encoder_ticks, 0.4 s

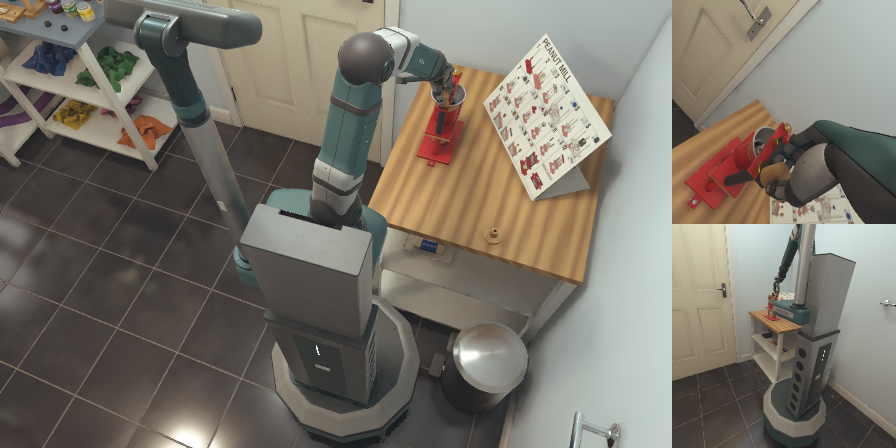R joints 16 15 120 6 -17, 560 -142 1048, 0 -19 -98, 100 -4 1, 21, tips 15 28 125, 24 64 125, 6 64 126. Torso joints 679. Base. Camera -506 -250 2125, 47 21 -86, 32 -95 -6
2234,2221,3413,2115,1849,21,15,28,125,24,64,125,6,64,126,679,0,0,2048

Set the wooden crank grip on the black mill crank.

2234,2221,3416,2112,1849,33,15,21,124,24,72,125,6,72,126,679,0,0,2048
